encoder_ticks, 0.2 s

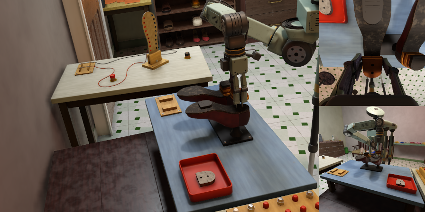R joints 20 113 -68 121 -59 95 -92, 468 269 172, 0 0 -100, 33 -94 0, 54. Torso joints 517. Base. Camera 474 1364 757, 21 -85 -48, -98 -16 -13
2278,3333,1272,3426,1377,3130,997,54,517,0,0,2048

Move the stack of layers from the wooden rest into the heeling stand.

2277,3329,1266,3431,1371,3126,999,44,517,0,0,2048
